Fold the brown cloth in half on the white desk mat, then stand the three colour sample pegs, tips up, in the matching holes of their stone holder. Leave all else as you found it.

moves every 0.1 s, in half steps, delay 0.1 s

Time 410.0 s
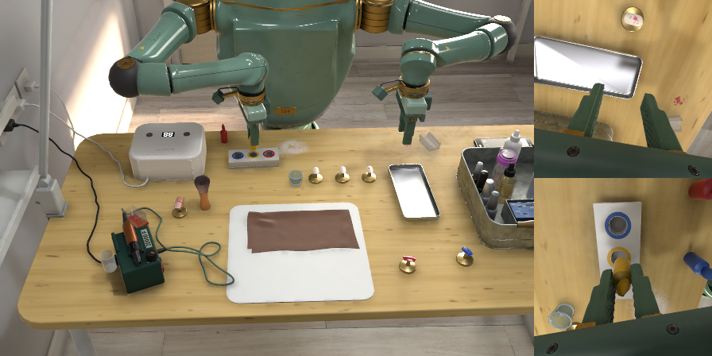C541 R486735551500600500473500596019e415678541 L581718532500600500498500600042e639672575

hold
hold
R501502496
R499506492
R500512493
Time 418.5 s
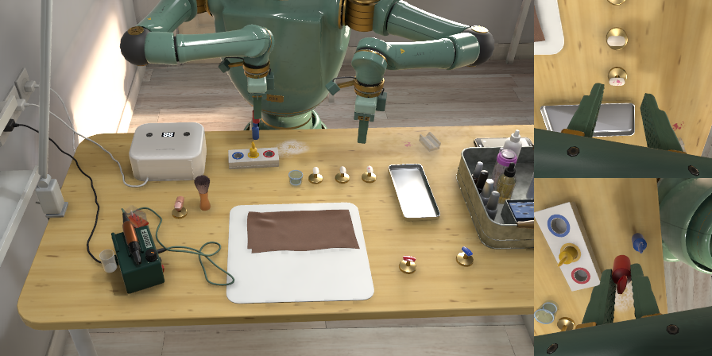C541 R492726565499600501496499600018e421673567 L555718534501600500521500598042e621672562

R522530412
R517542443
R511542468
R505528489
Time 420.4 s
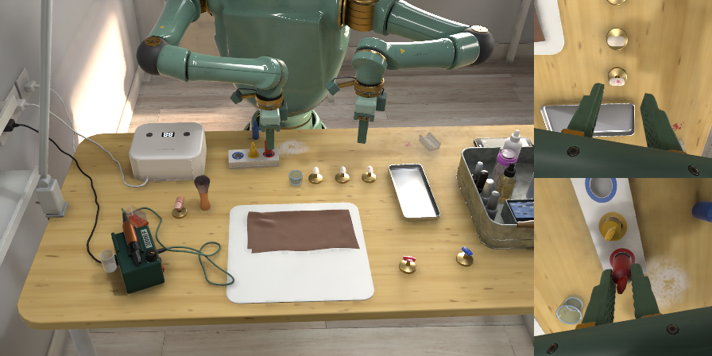C541 R497739551500600500496500600018e427679566 L555718534500600500521500598042e621672562

R500520500
R500520500
R502520501
R500516503
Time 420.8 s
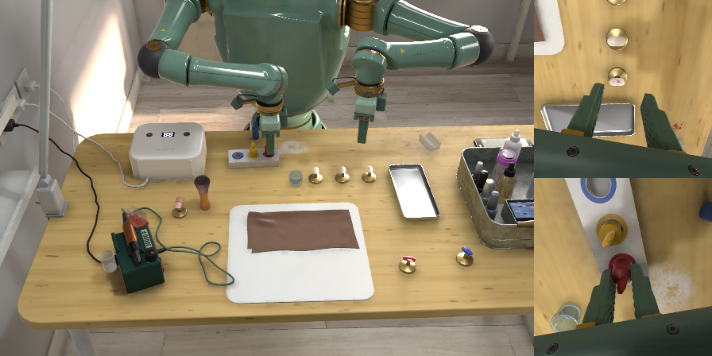C541 R497743550500600500496500600018e427681567 L555718534500600500521500598042e621672562

R499508502
hold
hold
R499506502500500500524
hold
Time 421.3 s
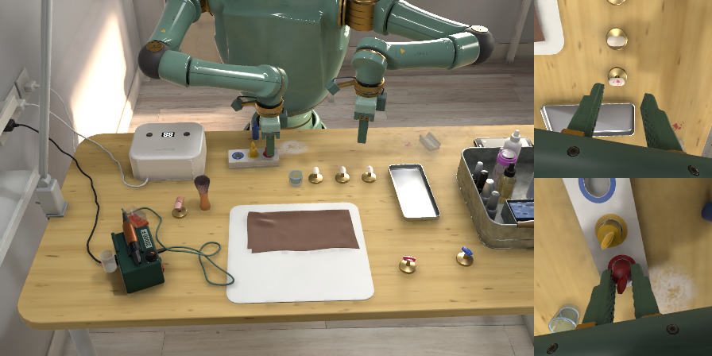C541 R497743550500600500496500600018e427681567 L555718534500600500521500598042e621672562

hold
R500500500
R502494501
R502476501
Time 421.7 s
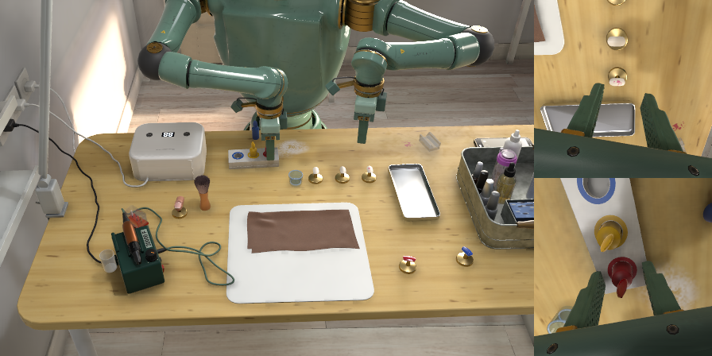C541 R497744550500600500496500600042e427682567 L555718534500600500521500598042e621672562

R499454502
R495438511e488470499
R489434529
R477446562
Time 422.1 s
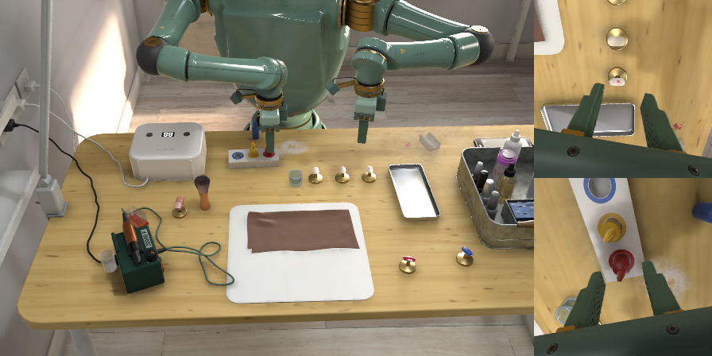C541 R496735552500600500496500600042e425676566 L555718534500600500521500598042e621672562

R465464591
R459482599
R464498590
R475518564
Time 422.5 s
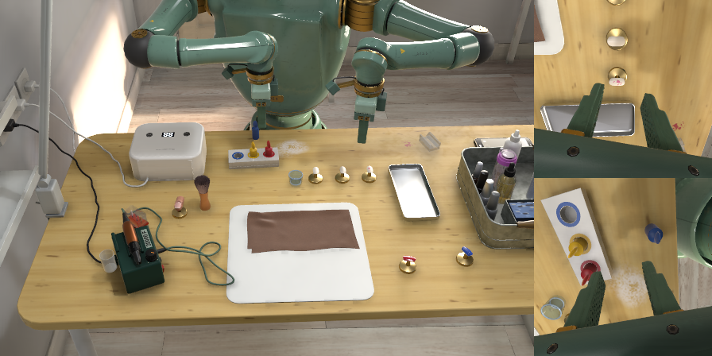C541 R489728569501600499496501600042e416674569 L555718534500600500521500598042e621672562

R487532538
R494526518
hold
hold
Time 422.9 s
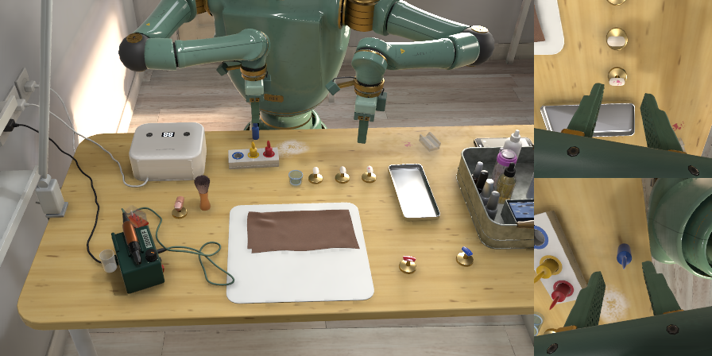C541 R487733576500600500496500600042e415678570 L555718534500600500521500598042e621672562

hold
R503516500
R504532498
R503542500
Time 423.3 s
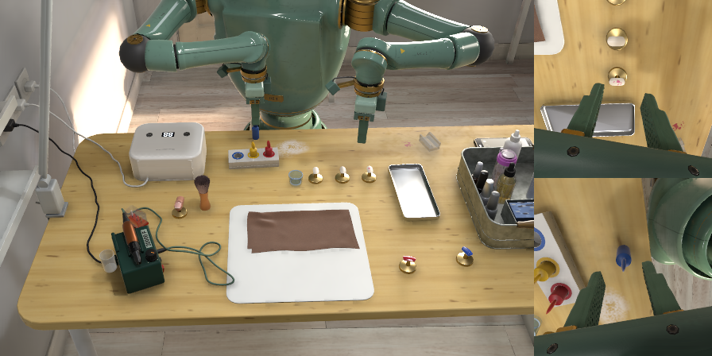C541 R487736576500600500496500600042e415680570 L555718534500600500521500598042e621672562

R502544501e501534506
R502542501
R502534501
R500518500
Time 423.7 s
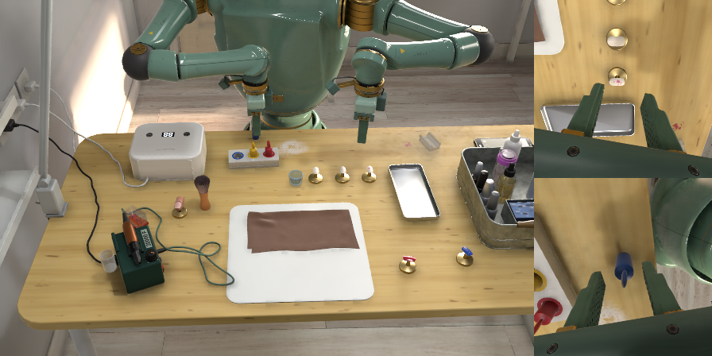C541 R488745576500600500496500600042e416686571 L555718534500600500521500598042e621672562

hold
hold
hold
R502500501498500499460
R502500501500500500460
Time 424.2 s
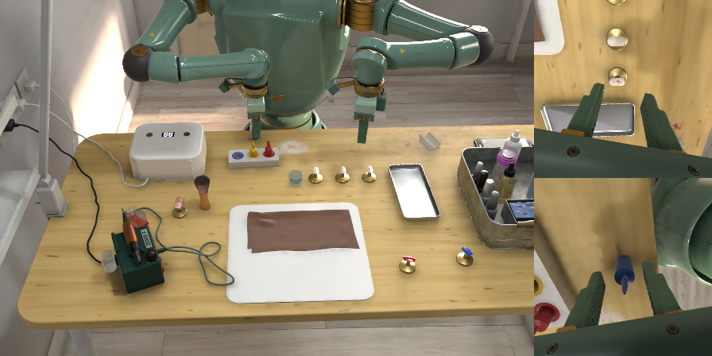C541 R488746576500600500496500600041e415686571 L555718534500600500521500598042e621672562

R499500502500500500473
hold
R500486500
R500464500
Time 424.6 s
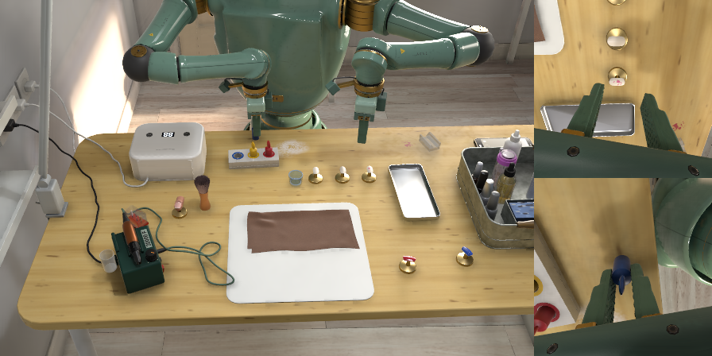C541 R487746576500600500496500600018e415685571 L555718534500600500521500598042e621672562

R495436489
R488414476
R478418452
R465446422
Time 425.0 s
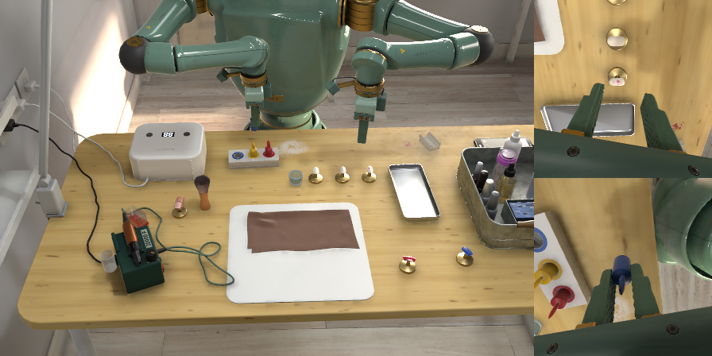C541 R486731572501600499496501600018e413675571 L555718534500600500521500598042e621672562

R459484403e471480513
R456514401e477500511
R465532420e487512508
R478542449
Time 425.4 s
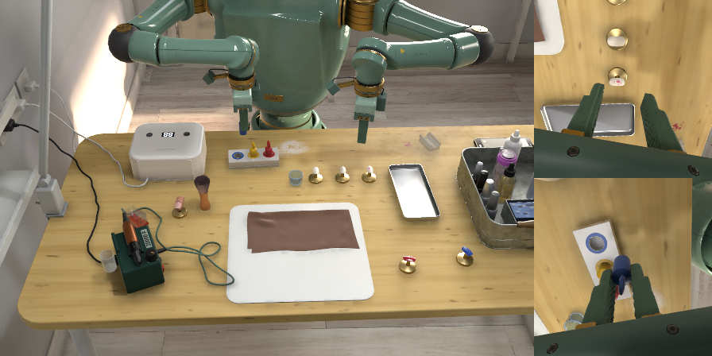C541 R478729553500600501496499600018e408673573 L555718534500600500521500598042e621672562

R489536477
R496522495
hold
hold
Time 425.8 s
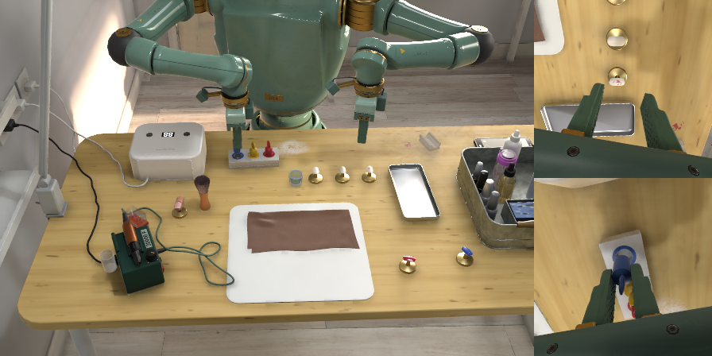C541 R476735548500600500496500600018e408676573 L555718534500600500521500598042e621672562

hold
hold
R500510503
R502520504
R502524504
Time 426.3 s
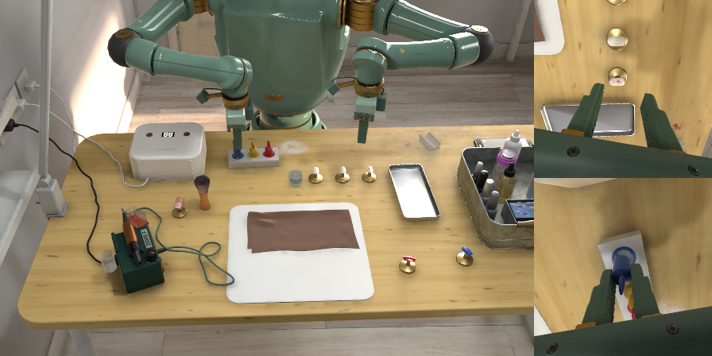C541 R476737549500600500496500600018e408677573 L555718534500600500521500598042e621672562

R500522503
R500520503
R500520500
R500518500
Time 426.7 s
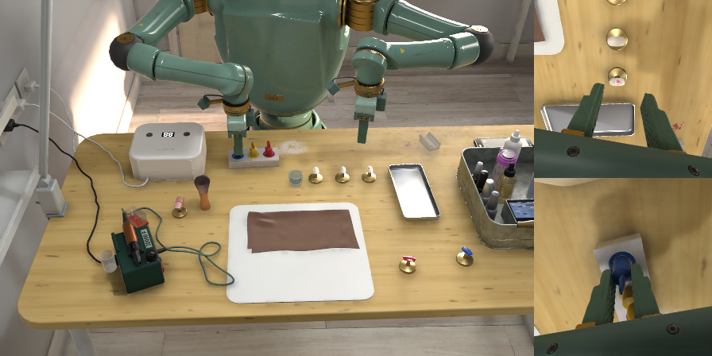C541 R476742549500600500496500600018e408680573 L555718534500600500521500598042e621672562

R502516501
hold
hold
R499504502
hold
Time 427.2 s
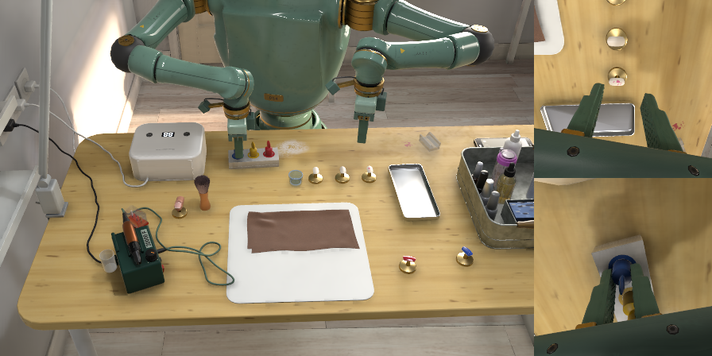C541 R476744549500600500496500600018e408680573 L555718534500600500521500598042e621672562

R499504502500500500524
hold
hold
R502500501
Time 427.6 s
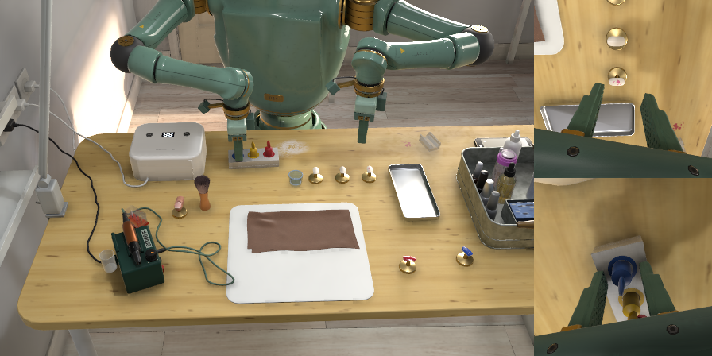C541 R476744549500600500496500600042e408681573 L555718534500600500521500598042e621672562

R502496501
R500478500
R500456503
R502426511
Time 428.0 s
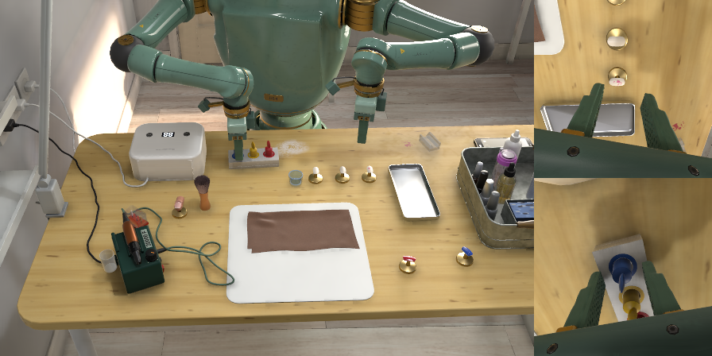C541 R476740549500600500496500600042e408678573 L555718534500600500521500598042e621672562

R503402520
R508396533
R511402543e501450498
R509424539
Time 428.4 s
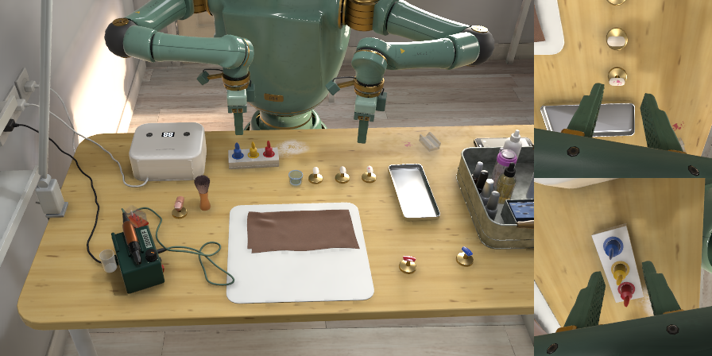C541 R478720555500600499496501600042e407667573 L555718534500600500521500598042e621672562

R506450529
R504474515
hold
hold
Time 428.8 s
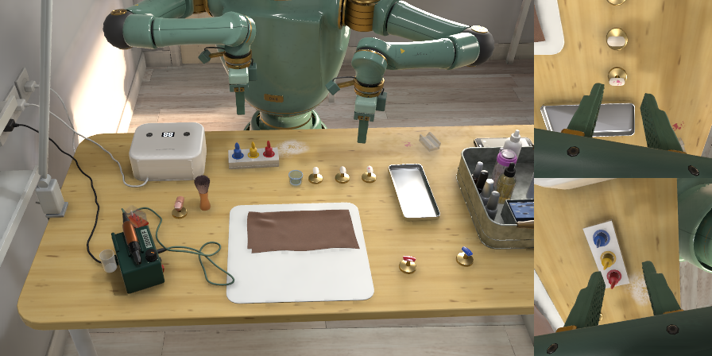C541 R478713559500600499496501600042e407663573 L555718534500600500521500598042e621672562

hold
hold
hold
hold
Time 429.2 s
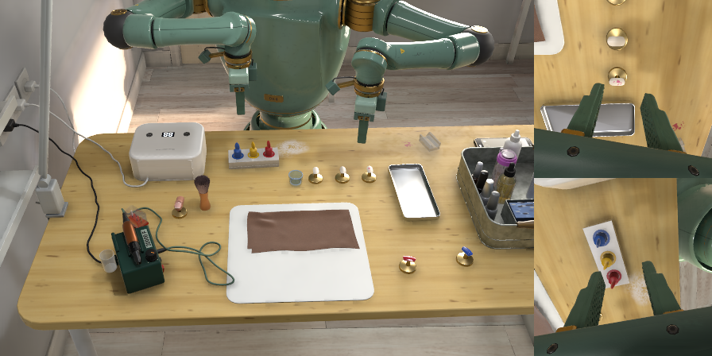C541 R478713559500600500496500600042e408663573 L555718534500600500521500598042e621672562

hold
hold
hold
hold
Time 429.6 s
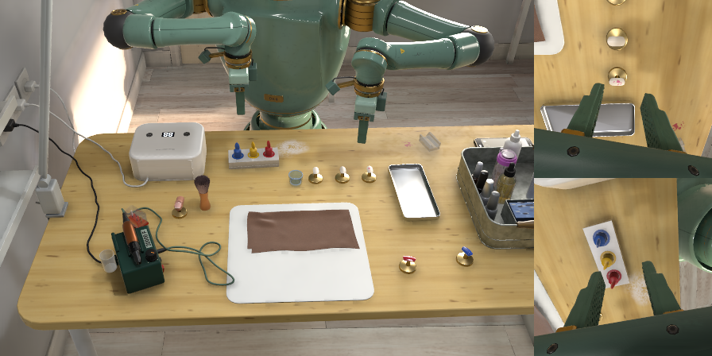C541 R478713559500600500496500600042e408663573 L555718534500600500521500598042e621672562

done
